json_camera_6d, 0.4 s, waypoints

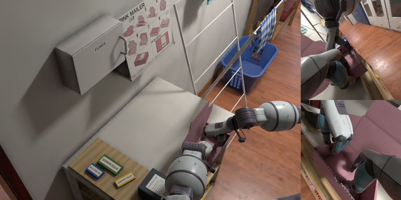R 302 221 1569, -4 67 74, -97 -21 14, 19, tips 21 30 153, 23 84 155, 9 54 93. L 230 291 1483, -12 62 77, -56 60 -57, 0, tips 22 -45 152, 25 -68 153, 9 -56 78. Base. Camera 2094, 0 -69 -73
{"right": {"position": [0.302, 0.221, 1.569], "rotation": [-0.250, 0.710, -0.659, -0.967, -0.210, 0.141], "gripper": 0.019, "thumb": [0.021, 0.030, 0.153], "index": [0.023, 0.084, 0.155], "middle": [0.009, 0.054, 0.093]}, "left": {"position": [0.230, 0.291, 1.483], "rotation": [0.818, 0.504, -0.277, -0.562, 0.600, -0.569], "gripper": 0.000, "thumb": [0.022, -0.045, 0.152], "index": [0.025, -0.068, 0.153], "middle": [0.009, -0.056, 0.078]}, "base": [0.000, 0.000, 0.000]}

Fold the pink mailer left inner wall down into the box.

{"right": {"position": [0.305, 0.233, 1.581], "rotation": [-0.251, 0.711, -0.657, -0.967, -0.212, 0.140], "gripper": 0.029, "thumb": [0.023, 0.023, 0.154], "index": [0.022, 0.090, 0.155], "middle": [0.009, 0.054, 0.093]}, "left": {"position": [0.230, 0.292, 1.484], "rotation": [0.818, 0.502, -0.280, -0.563, 0.602, -0.566], "gripper": 0.000, "thumb": [0.023, -0.068, 0.144], "index": [0.027, -0.053, 0.146], "middle": [0.009, -0.055, 0.079]}, "base": [0.000, 0.000, 0.000]}
